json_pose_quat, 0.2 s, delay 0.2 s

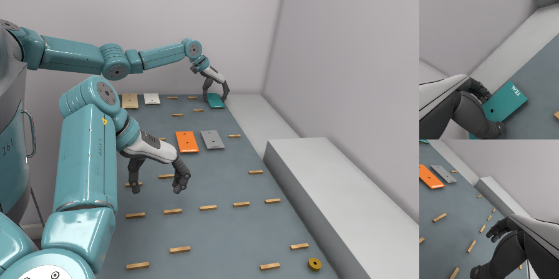R 460 -163 104, 0 0 -100, 100 0 0, 65, tips 16 7 124, 22 87 126, 4 87 125. L 744 422 27, 0 0 -100, -100 0 0, 53, tips 16 -15 125, 21 -82 126, 4 -84 126. Base. Camera 413 -629 512, 26 81 -52, 97 -24 10
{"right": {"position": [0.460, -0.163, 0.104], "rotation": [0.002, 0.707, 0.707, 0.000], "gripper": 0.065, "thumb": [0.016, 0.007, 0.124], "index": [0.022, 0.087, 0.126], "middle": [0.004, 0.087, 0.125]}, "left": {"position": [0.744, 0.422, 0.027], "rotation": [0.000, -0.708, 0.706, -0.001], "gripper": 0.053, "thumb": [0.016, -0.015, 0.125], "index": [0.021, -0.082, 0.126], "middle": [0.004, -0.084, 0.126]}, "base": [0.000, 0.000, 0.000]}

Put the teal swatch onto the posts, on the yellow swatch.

{"right": {"index": [0.022, 0.087, 0.125]}, "left": {"position": [0.731, 0.413, 0.060], "gripper": 0.038, "thumb": [0.015, -0.018, 0.124], "index": [0.021, -0.077, 0.125], "middle": [0.004, -0.080, 0.126]}}
